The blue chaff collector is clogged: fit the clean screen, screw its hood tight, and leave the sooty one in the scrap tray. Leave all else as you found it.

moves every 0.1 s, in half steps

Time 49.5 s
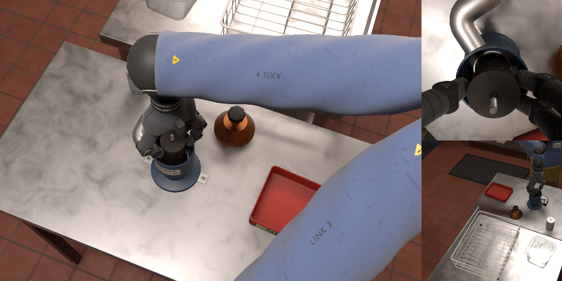C564 R485730362500600500582500557050t500463677i515535678m485536678e572597313

R498494496t500517495i500489497m500487496
R498476496t500528491i500481495m500479494
R499452497t500529490i500479494m500478494
R499428497t500529490i500478494m500477494
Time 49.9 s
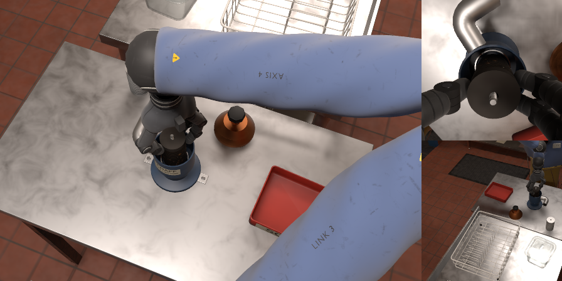C564 R485725362500600500582500557046t500466676i515534678m485534678e572595309

R497410498i500478494
R497402498
R499404497499502497500e497472457
R506416497498506499500
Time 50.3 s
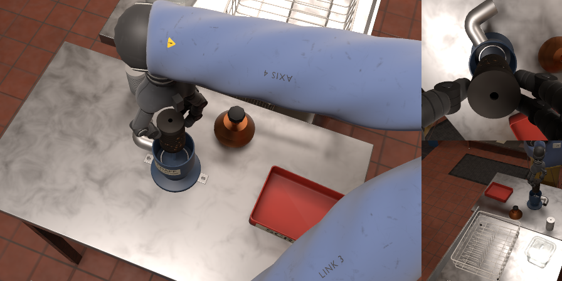C564 R485704362500600501582500557045t500466676i515534678m485534678e572588299

R517434491498512499500
R539458483499516497500
R560478474501518498500
R579496466500522500500
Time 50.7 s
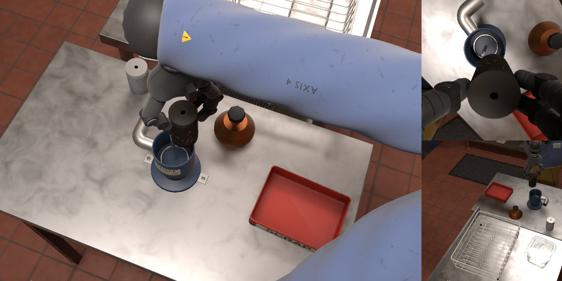C564 R494695359500600501588500547045t500466676i515534678m485534678e578588288

R590510463498526499500
R590520463499528497500
R588528462499528497500
R585532463499526497500
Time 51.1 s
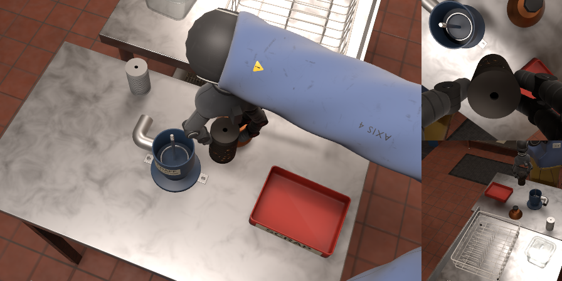C564 R514699352499600500596501528045t500466676i515534678m485534678e595601277

R587536464499526497500
R582538464500526496500e542536439
R576538467500524496500e507486419
R574540466500524496500e483458408
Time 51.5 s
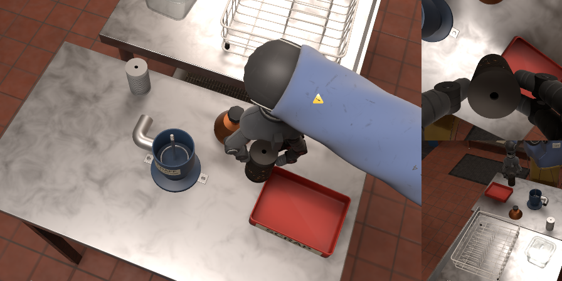C564 R533708345499600500600501508045t500466676i515534678m485534678e605608262

R578544464499526497500e472450408
R581548466501528498500e487476421
R578550468501526498500e514514443
R565550475501522498500e523532463
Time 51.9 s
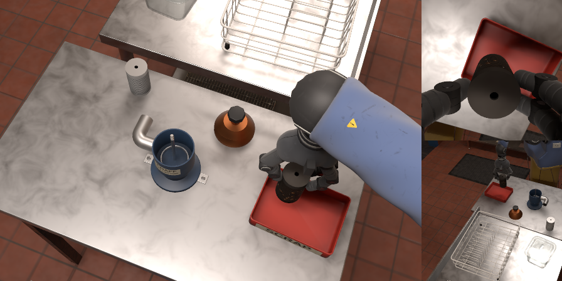C564 R550719338499600500599501488045t500466676i515534678m485534678e603604246

R550548480501520498500e522530473
R531538485501516498500
R518530489502510497500
R506518494501506498500
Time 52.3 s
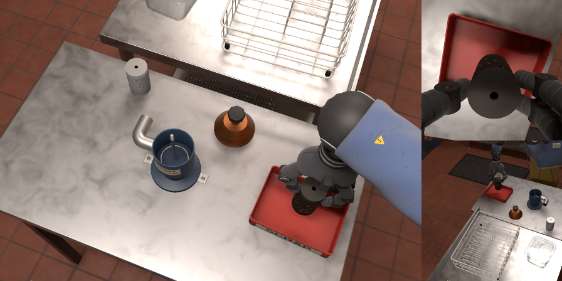C564 R559729335499600500597501476045t500466676i515534678m485534678e606609241

R499504497
hold
hold
hold
R499498497501500498500
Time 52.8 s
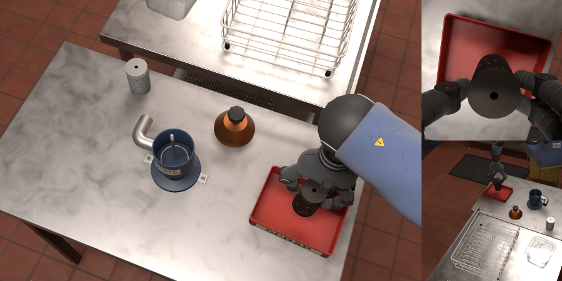C564 R560730335499600500597501475045t500466676i515534678m485534678e607609242

R499506497
R498526499
R497544498
R498548499
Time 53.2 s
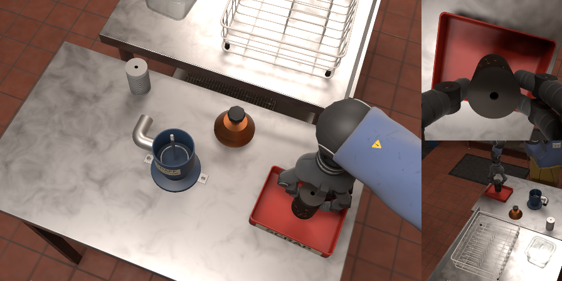C564 R560736335500600500597500475045t500466676i515534678m485534678e609612244

R498540499
R497528498
R498518496
hold
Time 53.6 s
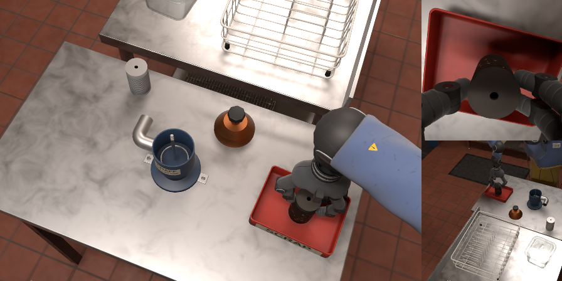C564 R560744335500600500597500475045t500466676i515534678m485534678e611616248

hold
hold
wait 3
R497496501
hold
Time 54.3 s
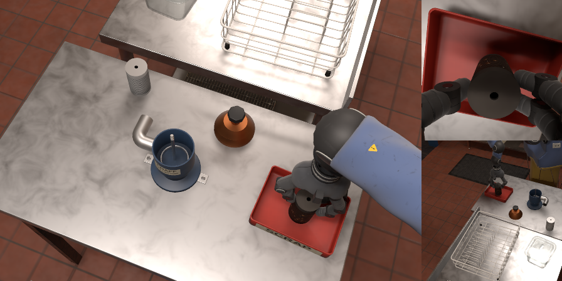C564 R560744335500600500597500475045t500466676i515534678m485534678e611616248

hold
Rt500524492i500481495m500480495
R499498497t500510497i500492498m500492498
R499498497500498500500t500499500i500501500m500501500
R499492497t500498500i500502500m500502500
R498468499t500498500i500503500m500503500
